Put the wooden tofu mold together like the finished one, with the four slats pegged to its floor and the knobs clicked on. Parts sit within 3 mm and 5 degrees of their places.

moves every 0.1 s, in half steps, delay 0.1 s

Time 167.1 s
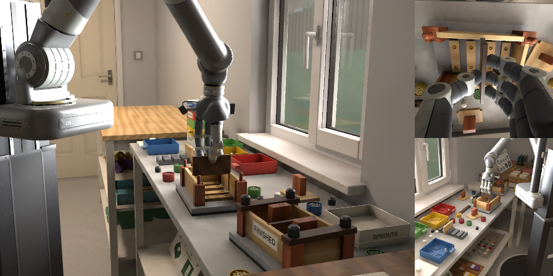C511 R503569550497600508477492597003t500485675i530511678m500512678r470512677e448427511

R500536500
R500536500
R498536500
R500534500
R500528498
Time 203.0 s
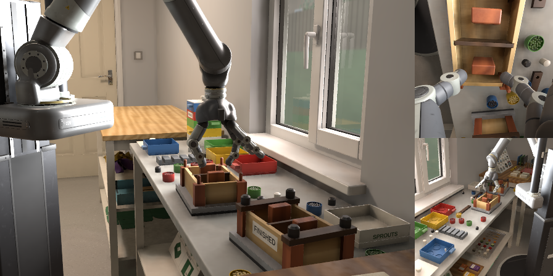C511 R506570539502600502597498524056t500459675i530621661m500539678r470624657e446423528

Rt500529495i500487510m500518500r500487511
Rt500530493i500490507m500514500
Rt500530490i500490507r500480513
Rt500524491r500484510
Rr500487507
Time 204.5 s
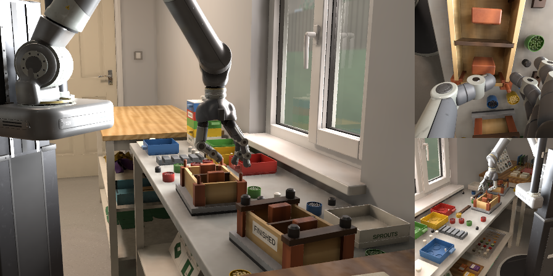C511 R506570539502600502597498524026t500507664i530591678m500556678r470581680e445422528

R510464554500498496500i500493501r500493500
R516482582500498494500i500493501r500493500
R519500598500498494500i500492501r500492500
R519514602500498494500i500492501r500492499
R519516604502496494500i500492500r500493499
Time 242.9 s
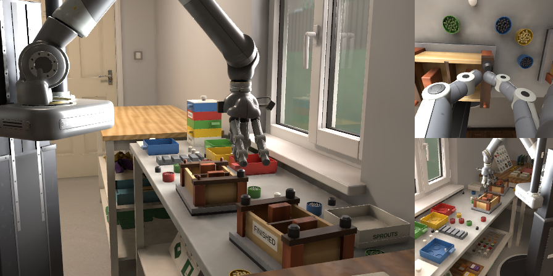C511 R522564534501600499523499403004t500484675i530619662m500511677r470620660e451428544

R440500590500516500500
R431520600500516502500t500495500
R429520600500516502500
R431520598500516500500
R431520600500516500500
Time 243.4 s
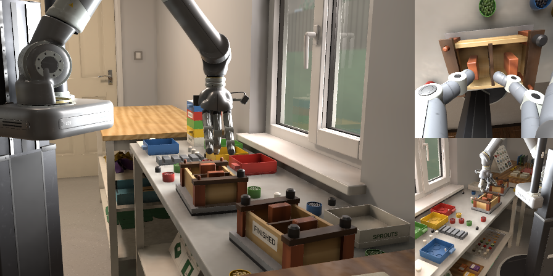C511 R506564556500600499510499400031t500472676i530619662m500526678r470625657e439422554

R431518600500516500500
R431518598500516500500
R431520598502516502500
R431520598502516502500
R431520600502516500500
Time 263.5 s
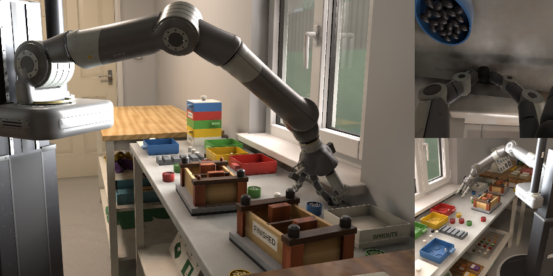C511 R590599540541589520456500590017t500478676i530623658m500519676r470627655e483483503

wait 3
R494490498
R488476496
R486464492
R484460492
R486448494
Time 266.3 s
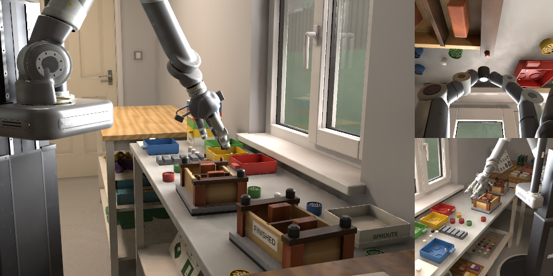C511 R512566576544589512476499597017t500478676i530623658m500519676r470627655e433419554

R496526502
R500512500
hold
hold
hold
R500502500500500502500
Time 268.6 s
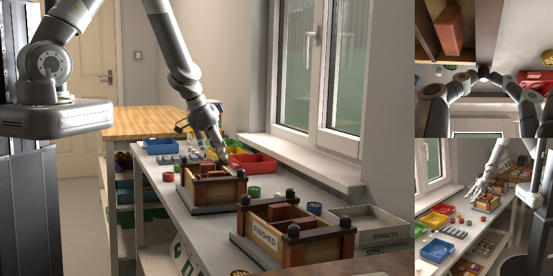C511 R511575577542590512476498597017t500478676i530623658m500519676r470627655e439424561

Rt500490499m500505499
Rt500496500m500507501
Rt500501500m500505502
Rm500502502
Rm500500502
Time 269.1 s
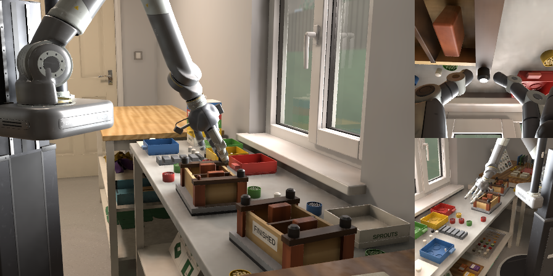C511 R511575577541590512476498597034t500470675i530623658m500527677r470627655e439424561

hold
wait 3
R500490500500500502500r500499500
R500484500500500504500
R502488500498500506500r500501499
R502496500498500508500
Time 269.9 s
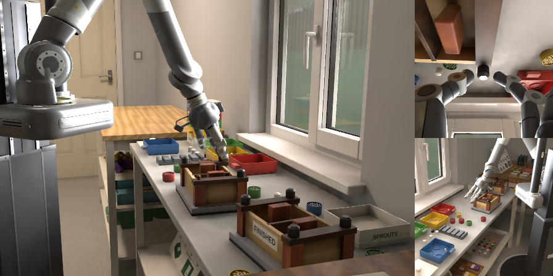C511 R511573577540591512476498597032t500471675i530623658m500527678r470623659e439423558

R502500500498500510500
R502500500498500512500r500503497
R502500500498500512500
R502500500498500510500
R502500502496500510500
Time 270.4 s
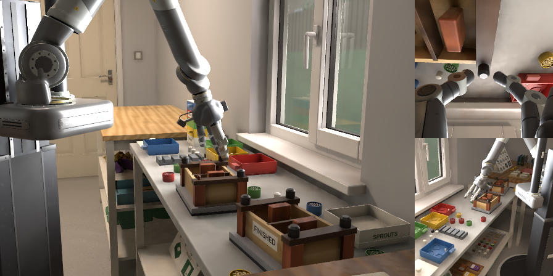C511 R512573577532594510476498597032t500471675i530623658m500527678r470624658e444423548

R502498502496500510500
R502498500498500510500
R502498500498500510500
R502498500498500510500
R502496500498498510500
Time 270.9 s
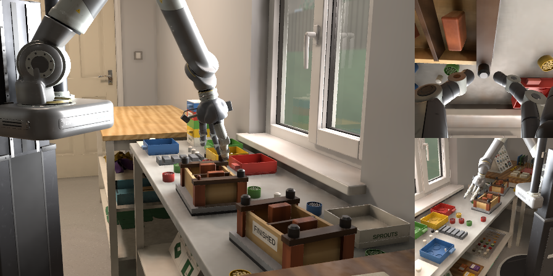C511 R512573577523597507476499597032t500471675i530623658m500527678r470623658e448425542

R500496500498498510500
R500494500498500510500
R500496500498500512500
R502496502498500512500
R502494498496500510500
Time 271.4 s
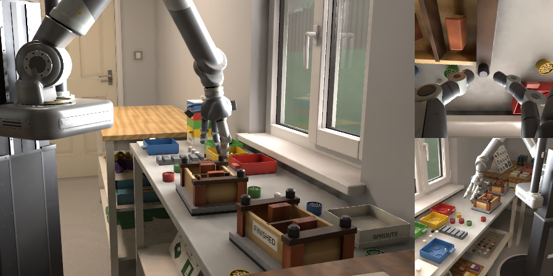C511 R512572577513599505475499597032t500471675i530623658m500527678r470623658e451427538

R502492500496500510500
R500494500498500510500
R500494500498500510500
R502492500498500508500
R500494502498500508500
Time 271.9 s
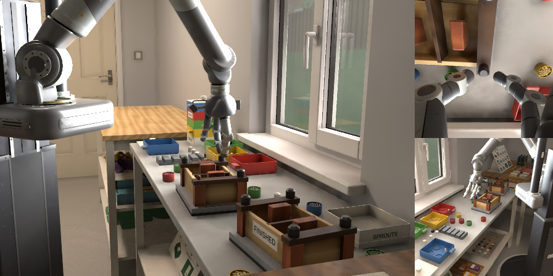C511 R512570577503600502476499597032t500471675i530623658m500527678r470623658e454429537

R500496500
hold
hold
hold
Rt500509500m500490500
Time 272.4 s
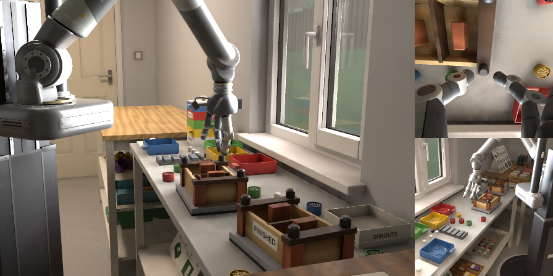C511 R512569577500600501476499597032t500471675i530623658m500527678r470623658e455430537

Rt500514500m500488500
Rm500488500
Rt500508500
hold
hold
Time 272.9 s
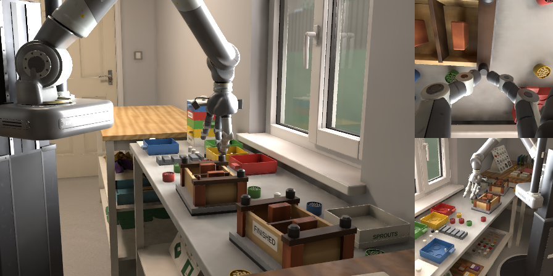C511 R512569577500600501476499597007t500484676i530623658m500514678r470623658e455430537

hold
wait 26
R500506500
R500512500
R500516500
R500516500
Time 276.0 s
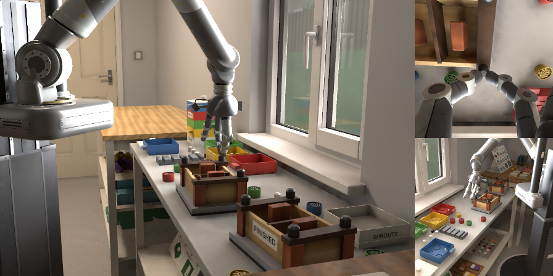C511 R512571577500600501476499597004t500485676i530623658m500513678r470623658e456430537

R498516500
R498524500t500499501m500499500
R498530500t500499502
R498536498t500498503m500498501
R498536498t500497504
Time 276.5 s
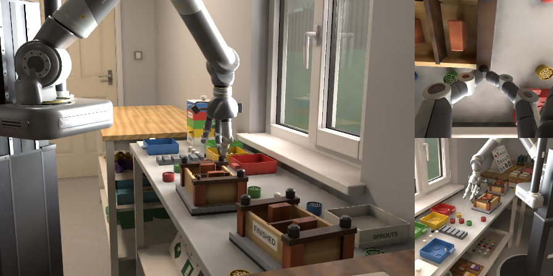C511 R513572577501600501476499597004t500486675i530623658m500513677r470623658e457431538

R498534498m500497502
R498524500
R496516500
hold
R498518498t500500499m500499499
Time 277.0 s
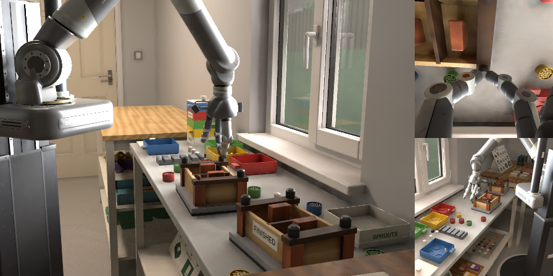C511 R512572577501600501476499597004t500486677i530623658m500513679r470623658e456431537

Rt500500498m500499498
Rt500500497m500499497
R498514500t500500497m500498497
R498500500t500500499m500497499
R498484500t500500501m500496501
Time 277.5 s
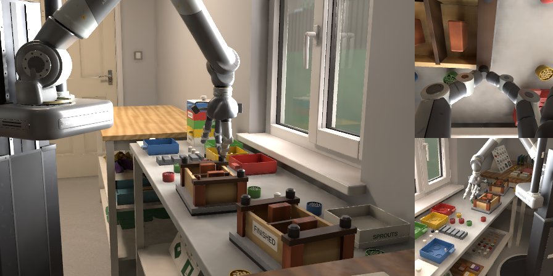C511 R512572577500600501476499597005t500485673i530623658m500514676r470623658e457431537

R500472500
R500470498t500500503m500500502
R500482498t500500502
hold
R500500500m500501500
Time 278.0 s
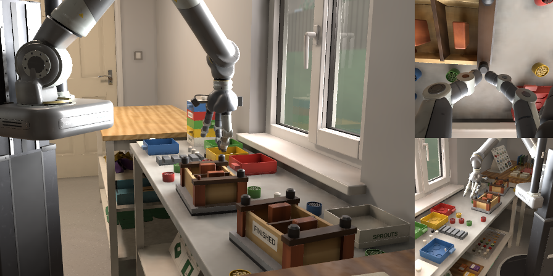C511 R512567577500600501475499597004t500485676i530623658m500512678r470623658e454429536

hold
R496500504500498500500t500495500i500503497m500505500r500502498
R488500520500488500500t500487500m500514500
R476500542500478500500t500487500
R462500568500464500500
R452500588500454500500
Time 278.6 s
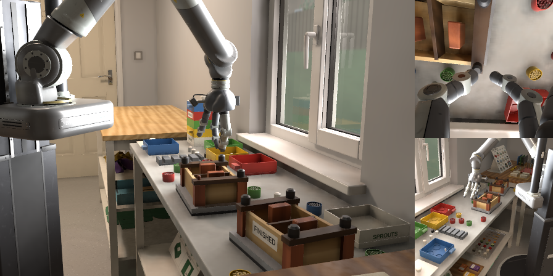C511 R510567582500600501467499594023t500476676i530623658m500523678r470623659e453429538

R445500598500450500500
R443500602500448500500
R443500602500446500500
R443500602500444500500
R445500604500444500500
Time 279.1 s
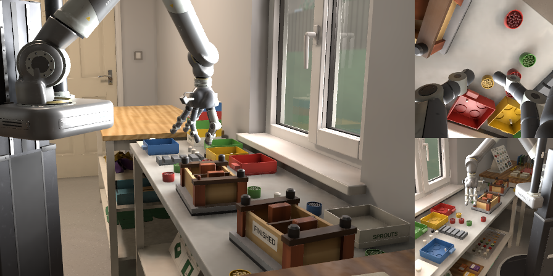C511 R495567608499600501427499569031t500471676i530623658m500526678r470623659e454431548

R443500602500446500500
R443500604502446498500
R443500602502446500500
R443500602500446500500
R445500604500446500500
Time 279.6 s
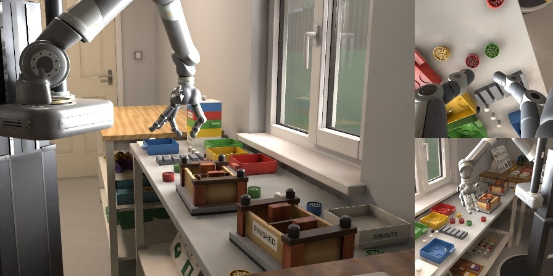C511 R480567636499600500402499522031t500471676i530623658m500526678r470623659e455437562

R445500604500446500500
R445500602502448500500
R448500596502450498500
R456500584502456498500
R466500562502468500500
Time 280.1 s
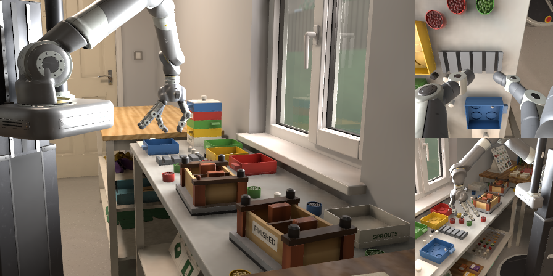C511 R465567664500600499404500471031t500471676i530623658m500526678r470623659e454447580

R480500540502480500500
R492500518
R496500504500498500500
hold
hold
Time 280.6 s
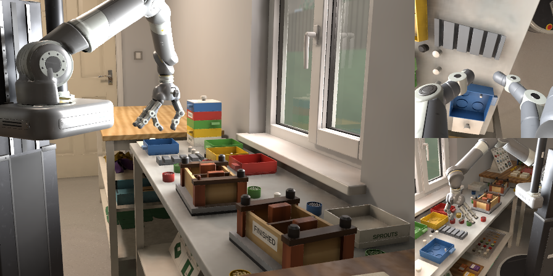C511 R460567674500600500411500455031t500471676i530623658m500526678r470623659e452452587

B500500499
B500500493
B500500482
B500500470
R504500496 B500500460
B500500451
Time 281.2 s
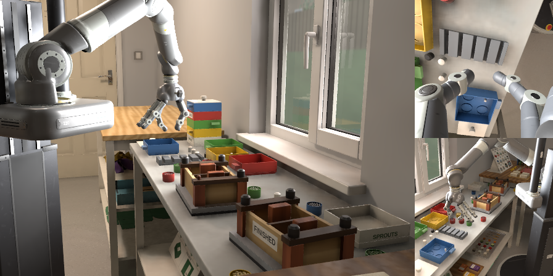C511 R466567670500600500408500460031t500471676i530623658m500526678r470623659e454452583

B500500442
R500498498 B500500435
B500500430
B500500426
R500500500 B500500423
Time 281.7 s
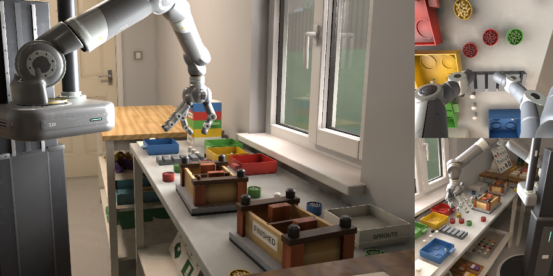C511 R494567646500600500402500481031t500471676i530623658m500526678r470623659e463452565

B500500422
R500500498 B500500423
B500500426
B500500429
B500500435
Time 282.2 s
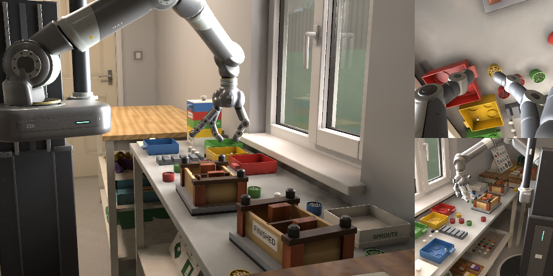C511 R521567608500600500401500511031t500471676i530623658m500526678r470623659e467452539

B500500442
R498500502 B500500451
B500500459
B500500470
R500498502 B500500481
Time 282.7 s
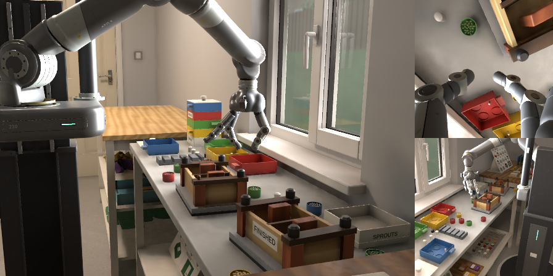C511 R533567577500600500405500531031t500471676i530623658m500526678r470623659e466452521

B500500492
R498500504 B497500499
B489500501
B480500501
B472500500
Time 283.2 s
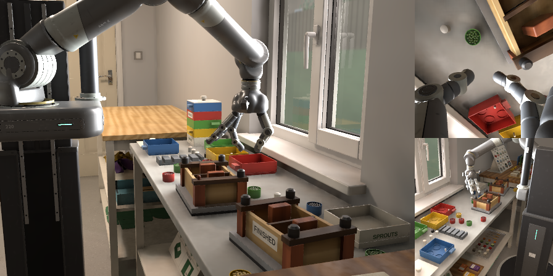C511 R533567574500600500406500534031t500471676i530623658m500526678r470623659e465452520

B465500500
B457500500
B451500500
B445500500
B440500500
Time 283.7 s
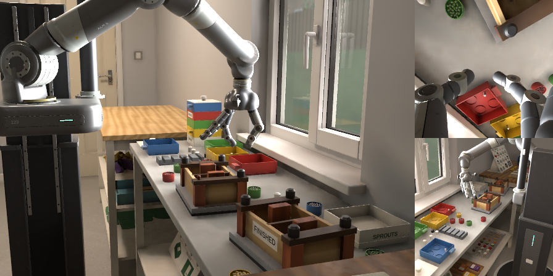C511 R528567594500600500406500534031t500471676i530623658m500526678r470623659e459452540

B436500500
B434500500
B432500500
B430500500
B430500500
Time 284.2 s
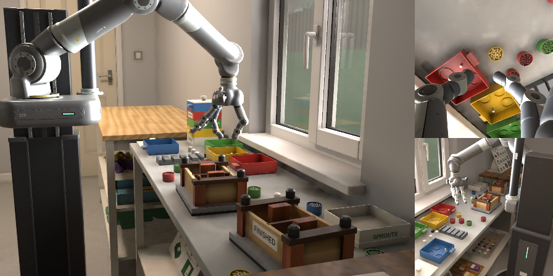C511 R519567624500600500406500534031t500471676i530623658m500526678r470623659e450452574

B432500501
B434500500
B437500500
B441500500
B446500500
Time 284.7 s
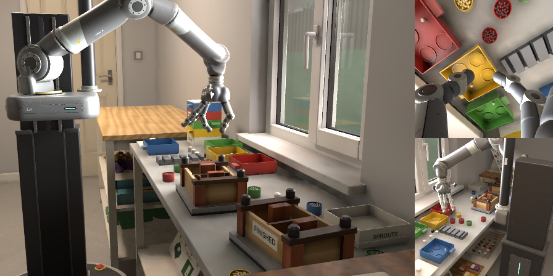C511 R509567664500600500406500534031t500471676i530623658m500526678r470623659e440452609

B452500500
B459500500
B467500500
B474500500
B482500500
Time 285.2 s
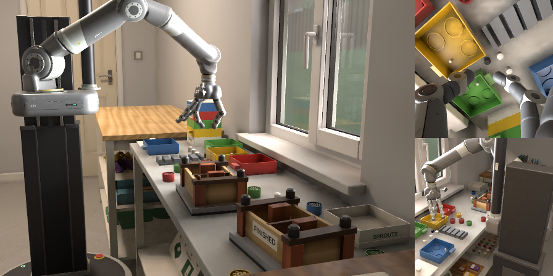C511 R502567686500600500406500534031t500471676i530623658m500526678r470623659e433452633

B491500500
hold
hold
hold
hold
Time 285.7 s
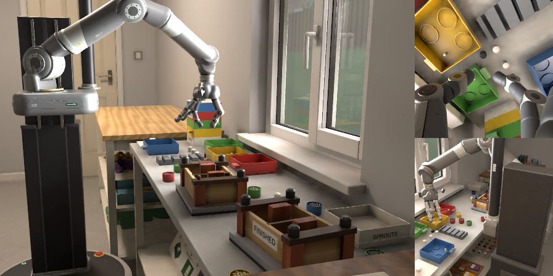C511 R501567692500600500406500534031t500471676i530623658m500526678r470623659e432452638

hold
hold
Rt500496500m500489500r500504497
Rm500488501
Rm500488500
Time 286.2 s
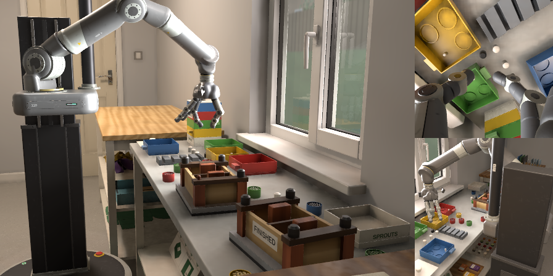C511 R501567692500600500406500534030t500471676i530623658m500524679r470624658e432452638

Rm500492499
Rm500495499
hold
hold
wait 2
R500518500
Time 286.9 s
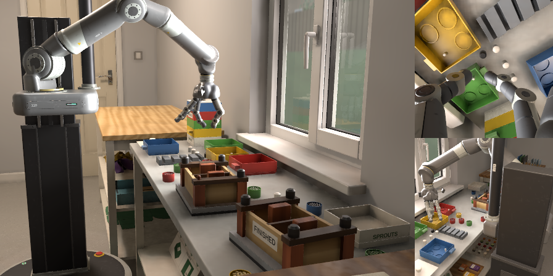C511 R501567692500600500406500534020t500468676i530623658m500511678r470626655e432452638

R500540498
R502562498500498500500
R502572498
R500562498
R500544498
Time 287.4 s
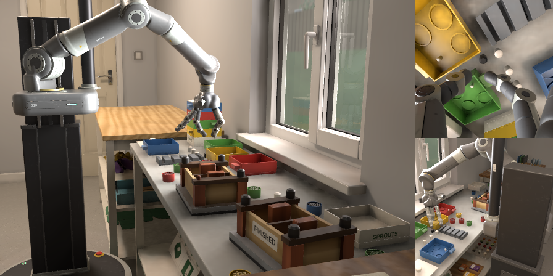C511 R501579692499600500406499534020t500468676i530623658m500511678r470626655e436459639

R500522500
hold
hold
hold
R500478500
R506458498498500498500
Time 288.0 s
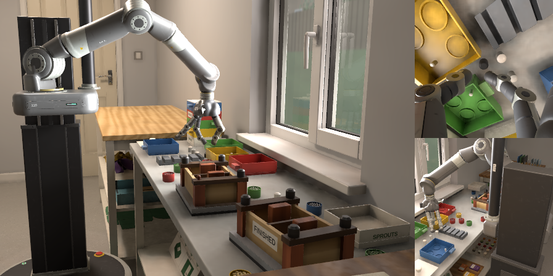C511 R501585692500600500406500534020t500468676i530623658m500511678r470626655e438462639

R528458484490498488500
R552470466482498478500
R572476456476498470500
R580480450474498468500
R580482450472496466500
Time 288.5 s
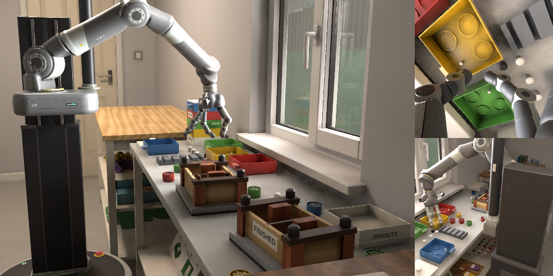C511 R512576685514598488407517531020t500467676i530623658m500511678r470626655e434456644

R572490456474496468500
R544520476484498480500
R516552494494500492500
R504554500498500496500
R500536500
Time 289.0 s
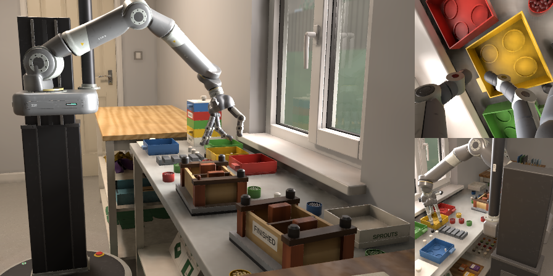C511 R527579677534590473412541524020t500467676i530623658m500511678r470626655e436459652

R498516500
hold
hold
hold
R500502498
R500506498
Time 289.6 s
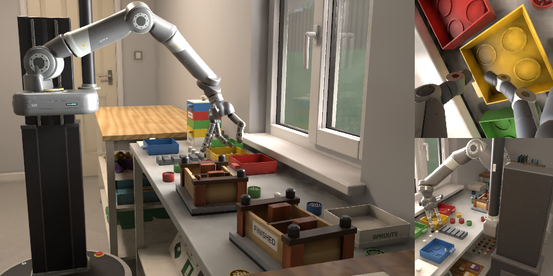C511 R527584676535589473413542524020t500467676i530623658m500511678r470626655e437462653

R500508498
R500508500
R500508500
R498508500
R496506508
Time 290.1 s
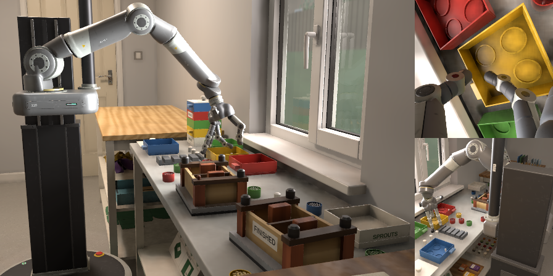C511 R528586676535589473412542524020t500467676i530623658m500511678r470627655e437463653

R494504516r500499501
R494504522r500497503
R494502522r500495505
R494502522r500493506
R494504520r500494505
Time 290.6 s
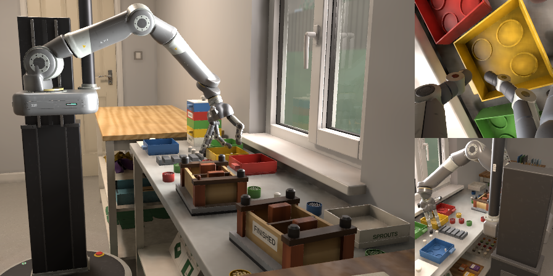C511 R526586680535590473412541524020t500467676i530623658m500511678r470626656e437463655

R494504520r500497503
R494504522
R494506526r500501499
R494504524r500503497
R494504522r500505495
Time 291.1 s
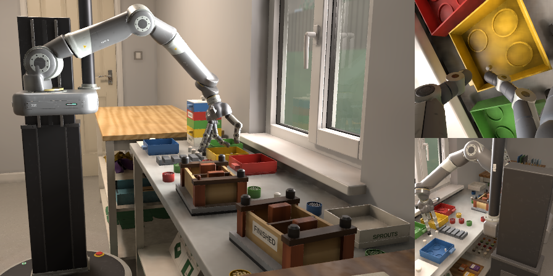C511 R525586686534590474412541523020t500467676i530623658m500511678r470624657e437464658

R494504524r500507493
R494504524
R494504522
R494502520r500502498
R494500518
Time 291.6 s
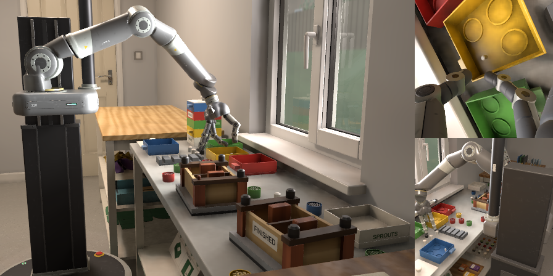C511 R523586692535590473412541524020t500467676i530623658m500511678r470630652e437465662

R496500512
Rr500499500
Rr500499501
Rr500497503
Rr500496503
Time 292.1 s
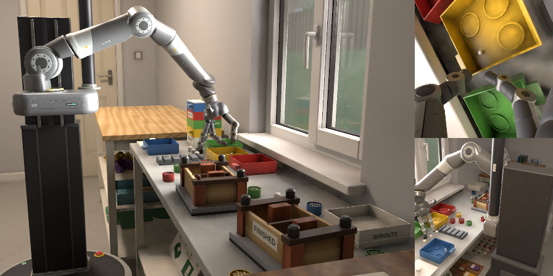C511 R522586694535590473412541524020t500467676i530623658m500511678r470630651e436465664

R500500500r500493506
R500492500r500490509
R502482498r500491508
R502478500r500493507
R500478500
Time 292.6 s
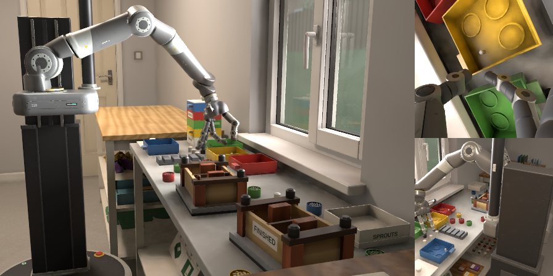C511 R522585694535590473412541524020t500467676i530623658m500511678r470623658e436463663

R500486500r500497503
Rr500503497
Rr500509492
R500500500r500510491
R500498500r500505495
